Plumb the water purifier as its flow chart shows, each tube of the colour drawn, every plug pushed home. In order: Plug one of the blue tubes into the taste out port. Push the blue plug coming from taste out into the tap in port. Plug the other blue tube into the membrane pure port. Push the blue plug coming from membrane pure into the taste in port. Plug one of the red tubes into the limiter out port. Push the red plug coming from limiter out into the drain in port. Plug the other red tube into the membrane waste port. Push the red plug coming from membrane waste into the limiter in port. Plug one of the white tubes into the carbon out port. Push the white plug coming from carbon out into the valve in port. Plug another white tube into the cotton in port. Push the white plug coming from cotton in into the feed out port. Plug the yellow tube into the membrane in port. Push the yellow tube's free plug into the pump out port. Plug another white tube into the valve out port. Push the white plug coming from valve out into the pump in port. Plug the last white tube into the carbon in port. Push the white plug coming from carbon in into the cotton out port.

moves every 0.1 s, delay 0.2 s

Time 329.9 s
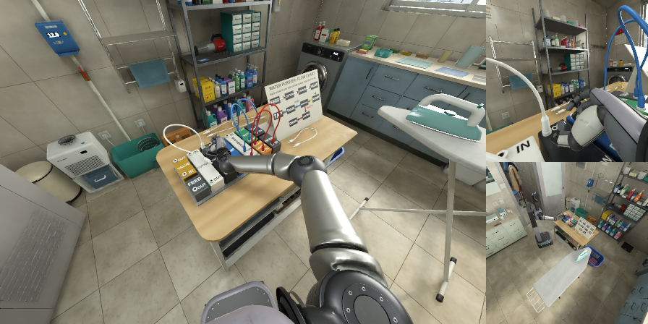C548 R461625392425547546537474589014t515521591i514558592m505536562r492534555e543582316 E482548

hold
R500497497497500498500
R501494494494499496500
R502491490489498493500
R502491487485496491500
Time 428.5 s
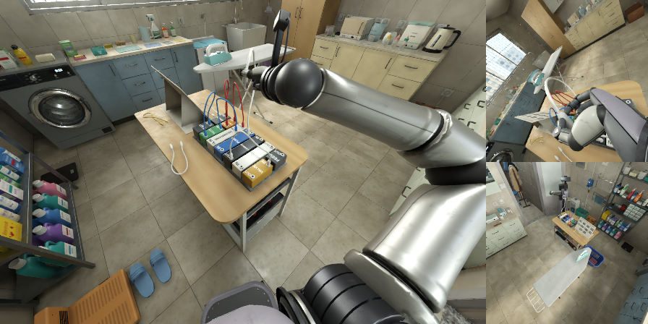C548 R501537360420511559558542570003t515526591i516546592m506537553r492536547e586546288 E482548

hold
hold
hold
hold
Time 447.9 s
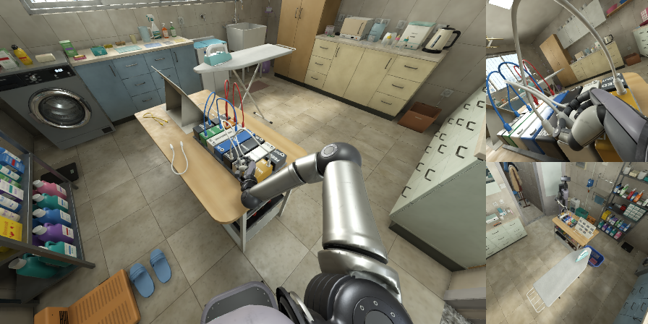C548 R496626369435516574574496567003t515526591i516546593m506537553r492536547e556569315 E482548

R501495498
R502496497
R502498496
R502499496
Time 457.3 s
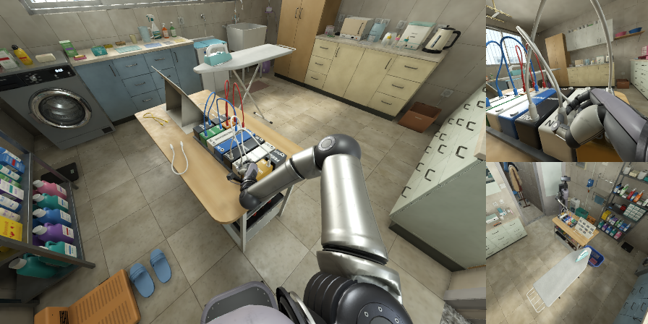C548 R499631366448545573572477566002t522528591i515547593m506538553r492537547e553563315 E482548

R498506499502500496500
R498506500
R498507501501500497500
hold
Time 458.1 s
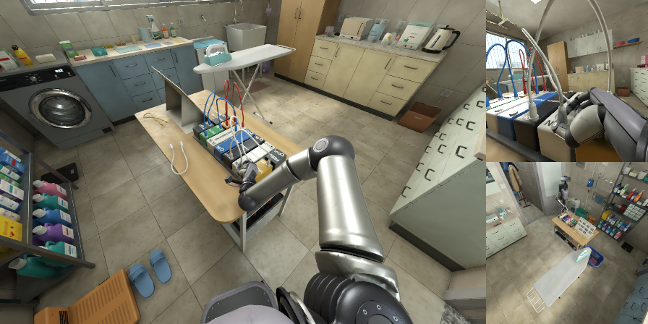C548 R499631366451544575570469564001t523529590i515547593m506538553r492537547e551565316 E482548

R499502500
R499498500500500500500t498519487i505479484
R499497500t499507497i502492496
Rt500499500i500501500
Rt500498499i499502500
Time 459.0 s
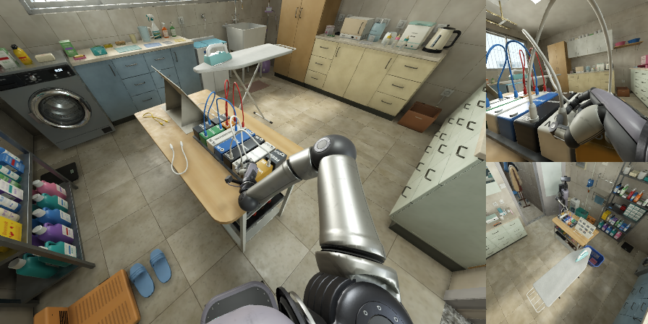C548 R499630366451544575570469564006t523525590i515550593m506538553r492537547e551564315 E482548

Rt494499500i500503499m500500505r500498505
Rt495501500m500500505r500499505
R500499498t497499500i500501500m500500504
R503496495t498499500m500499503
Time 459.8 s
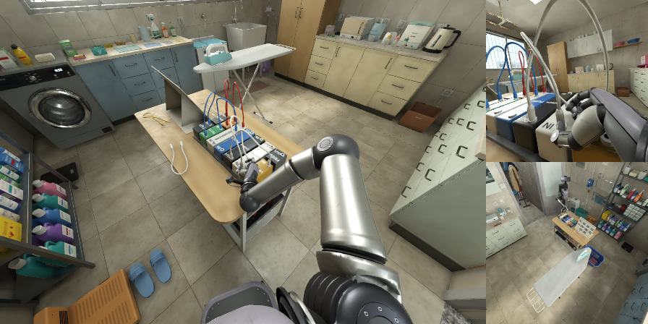C548 R500629364451544575570469564014t515521591i515558592m506536562r492534555e553563315 E482548

R513489484
R507493490
hold
hold
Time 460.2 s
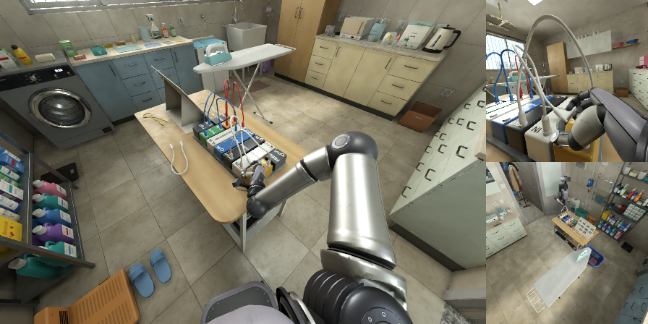C548 R506625358451544575570470564014t515521591i515558592m506537562r492534555e559560312 E482548

hold
R504499494t500502500i500499500
R510497487t500504499i500496499
R516490481t500502500i500498500
R519479479499500500500t500504498i501495498m500500499
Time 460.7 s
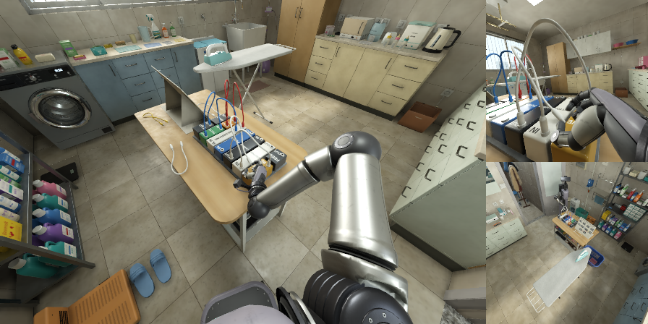C548 R506625357451544575570469564013t515521591i515557592m506537562r492534555e560559312 E482548

R516463484499499500500t500500501i500501500m499500500
R510449492498499500500t500499500i500501500
R504439499498499500500m500500501
R501436504497498500500t500499500
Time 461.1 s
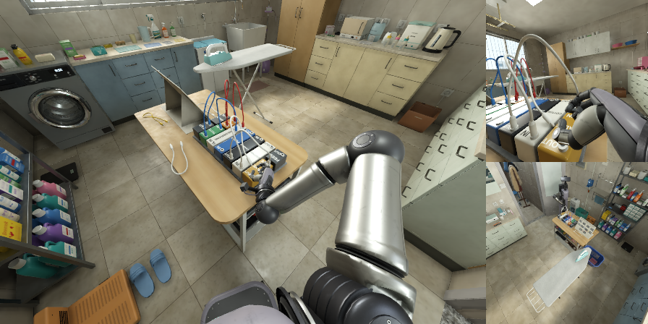C548 R512619351451545574570470565008t515525590i515553591m505537562r492534555e568555307 E482548

R503441509495497501500
R507451513493495501500e537488456
R513467520489493501500e536500459
R518480526485490501500
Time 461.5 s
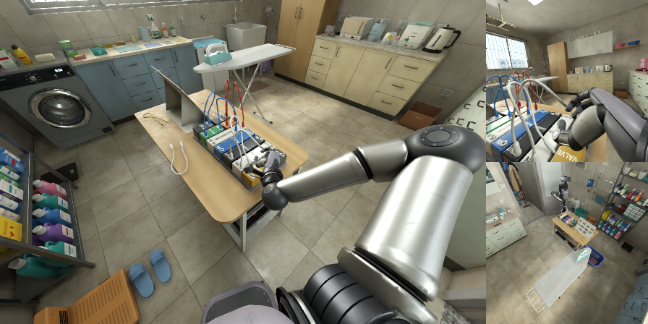C548 R514598352449547572569473567010t515523590i515555591m505537562r492534555e580543294 E482548

R522491531482489501500e525508470
R523495532481488501500e523522480
R524497532480487500500e516520489
R524498532480487500500e502501497
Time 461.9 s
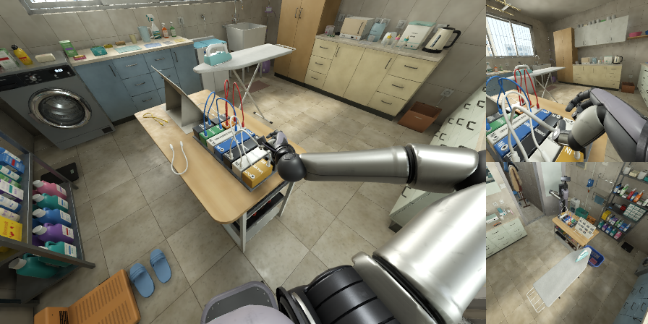C548 R519590360442557558562485577010t515523590i515555591m505537562r492534555e590544281 E482548

R522497531480487499500e488480504
R516497528481488498500e483480512
R505496519481487497500e484489517
R494498509481487497500
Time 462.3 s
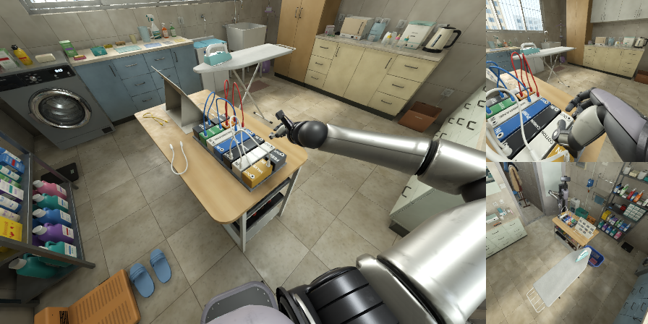C548 R527590370435568533550505587010t515523590i515555591m505537562r492534555e592545279 E482548

R483498499481486497500
R475499492481487496500
R471498489481487495500
R470500488481487494500
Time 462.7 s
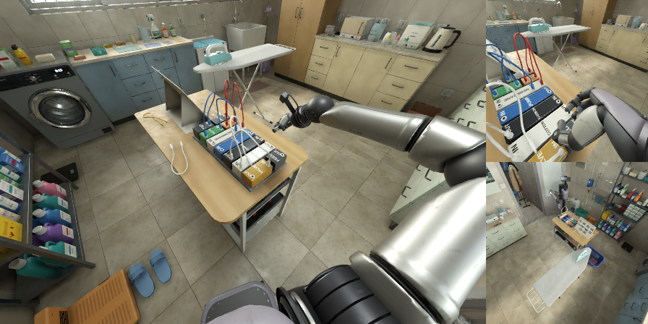C548 R528590374434575508537523590010t515523590i515555591m505537562r492534555e587542285 E482548

R472503490482488494500
R474510491483489494500
R480524496487491495500
R486538500490493496500
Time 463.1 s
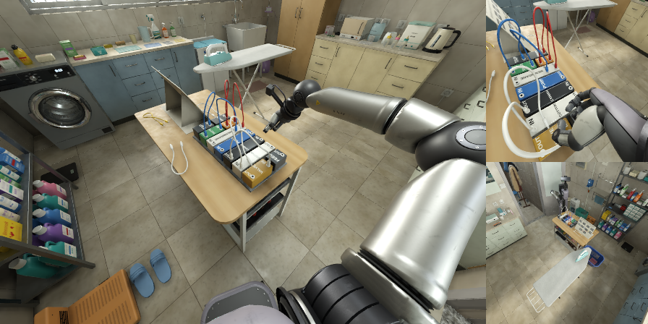C548 R519590370440578481526541587010t515523590i515555591m505537562r492534555e578540293 E482548

R493552505494495498500
R497560508496497498500
R499563510497498499500
R499560509498499499500e485525519
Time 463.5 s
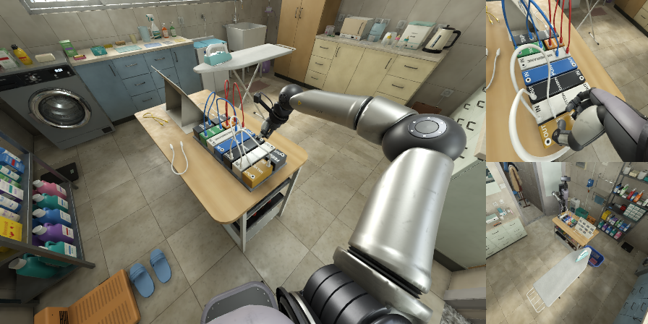C548 R513601369447577465520552583010t515523590i515555591m505537562r492534555e571542300 E482548

R499549507499499499500
R499535504
R500519502
hold
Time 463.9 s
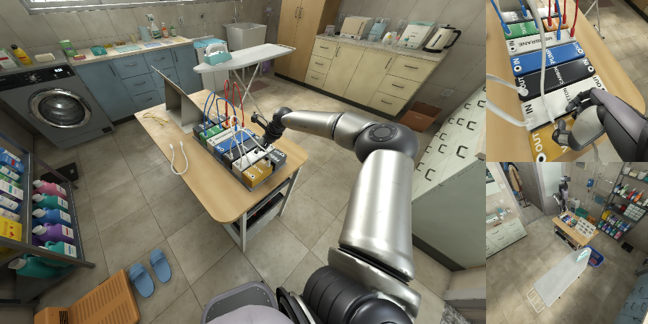C548 R513621372449576461519555582010t515523590i515555591m505537562r492534555e566551307 E482548

hold
R499499499500500500500
hold
hold
R494502499
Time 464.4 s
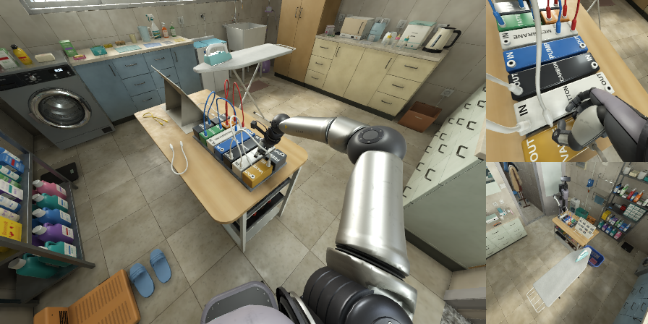C548 R513627373449577461519554582010t515523590i515555591m505537562r492534555e565553308 E482548

R488506498
R482509497
R481510496500500499500
R483508496
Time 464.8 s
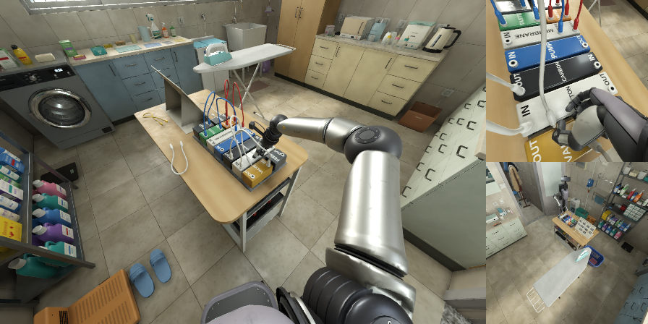C548 R511628373449576461519555582010t515523590i515555591m505537562r492534555e564553309 E482548

R488506497
R493503498500500500500
hold
hold
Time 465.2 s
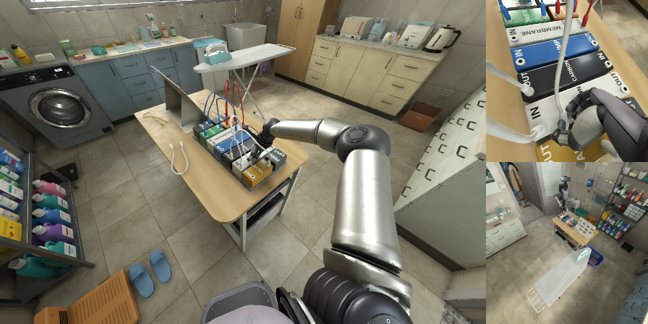C548 R506631372450577461519555582010t515523590i515555591m505537562r492534555e560554310 E482548

Rt500504500i500497501
Rt500505500i500496501
Ri500495500
Ri501495500
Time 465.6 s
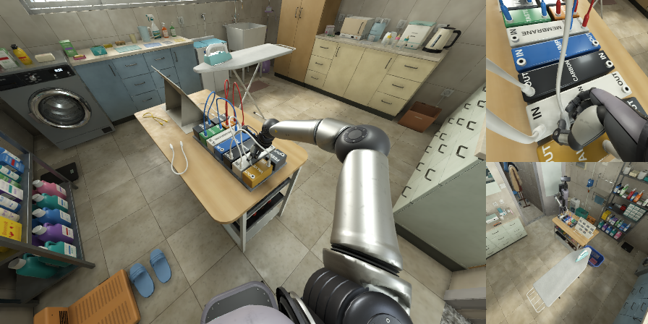C548 R505631372449577461519555581008t515525591i515554592m505537562r492534555e560554311 E482548

Rt500497500i500499500
Rt500500498i500498498m500500499
Rt501504498i501496497m500500497r500500498
Rt500506498i501494497
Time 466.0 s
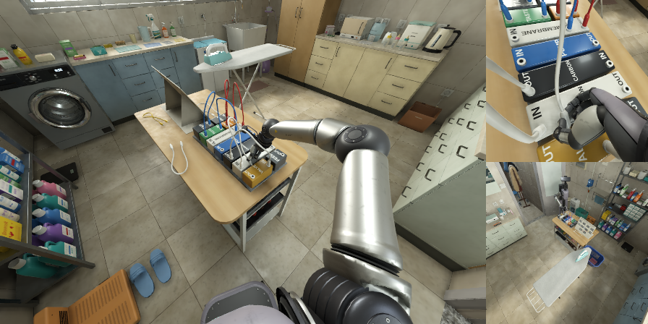C548 R505631372449577460519555581006t515525591i515550592m505537562r492534555e560554311 E482548

Ri501495498m500500497r500500497
Rt501506498i501494498m500500497
Rr500500498
Rm500500497r500500498
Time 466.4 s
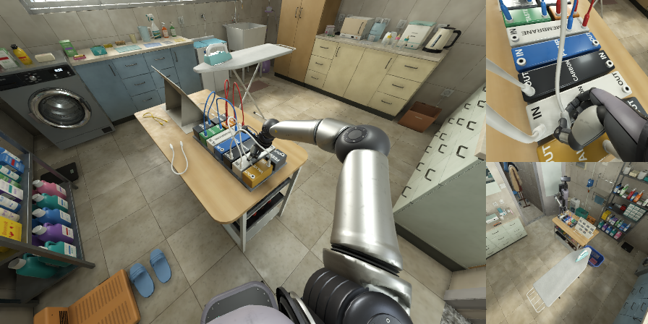C548 R506631372449577460519555581004t514527590i515549591m506537559r492534552e560554311 E482548

Rr500500498
hold
R499498499t500508496i501492496m500500498r500501498
R499494499t501514493i502488493m500501498
R499489500t502517491i503485490
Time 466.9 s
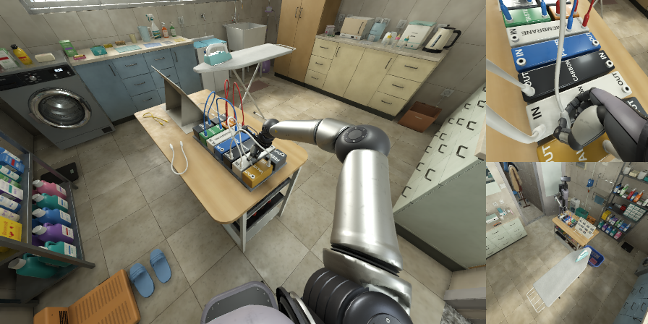C548 R506631372449577460519555581004t515527590i515549591m506537555r492534550e560554310 E482548

R500482501502501501500i503484490r500501499
R502477502505502503500t503517491m500500499
R505475504510505506500r500501499
R507477506514507509500i503483489
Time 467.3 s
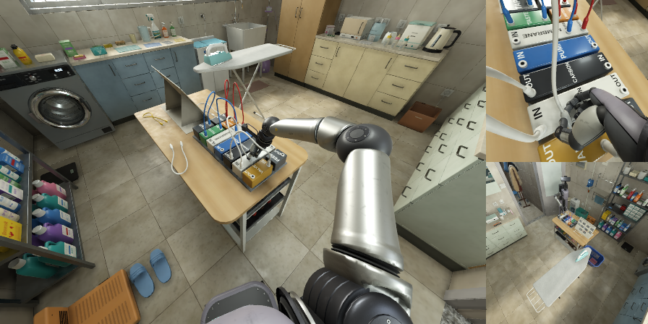C548 R505628372449577461519555582003t514528590i516549592m506538554r492535548e560553310 E482548

R508478508517508511500e523488484
R509480508518509512500
R512482508519509511500
R516487508519510511500
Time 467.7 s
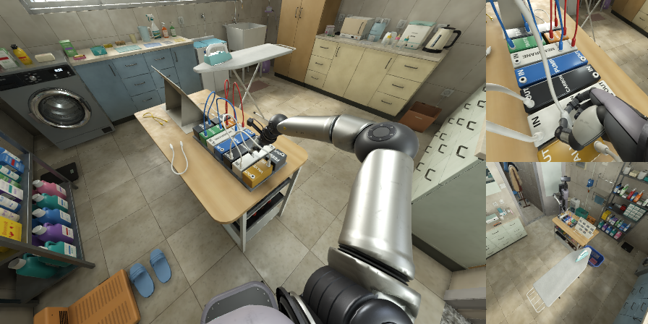C548 R507621375440576476521544587003t514528590i516548592m506538553r492536547e567549306 E482548

R525494507519511510500
R532501505518512510500
R539505504517512510500e474468497
R544506504518512509500e472475502
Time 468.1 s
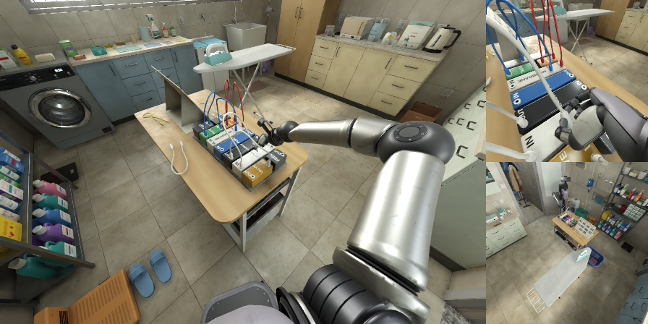C548 R512616379429570500527527592002t514528590i516548592m506538553r492536547e573545300 E482548

R547506505518513508500
R549507506518513507500
R546509506515511506500
R542509505512508504500
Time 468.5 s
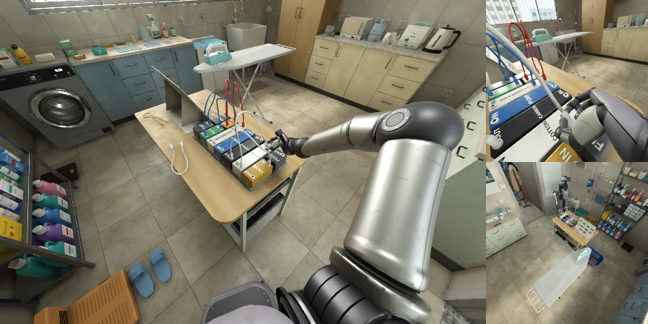C548 R527618381423560524538512592002t514528590i516548592m506538553r492536547e566537300 E482548

R533508504507505502500
R523506503
R513503501
R505501500
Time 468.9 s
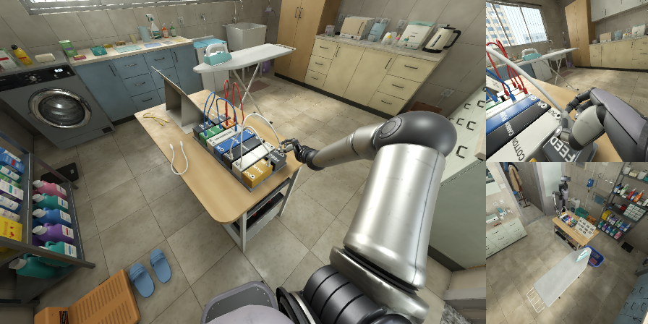C548 R541621384424550540547500588002t513528590i516548592m506538553r492536547e569542301 E482548

hold
Rt505517491i503484489
hold
hold
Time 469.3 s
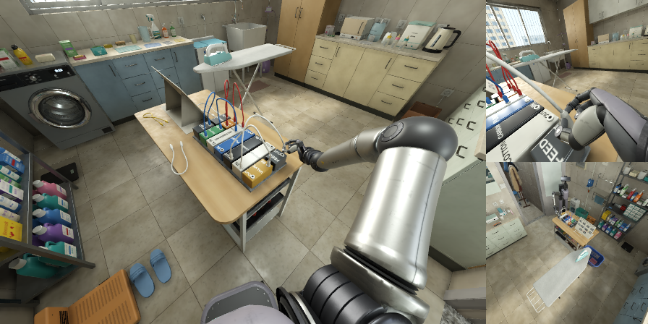C548 R545622384424550541548500588002t513528590i516548592m506538553r492536547e571543301 E482548

R499500499502500504500
R499501499503500508500
R499504498506500515500
R500505498507500518500
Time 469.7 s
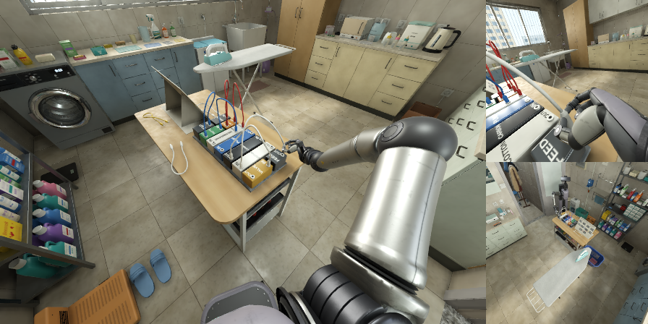C548 R545622384424549542548500588002t515528590i516548592m506538553r492536547e571544301 E482548

R500505497507500518500
R500503498506500515500
hold
R500500499502500505500
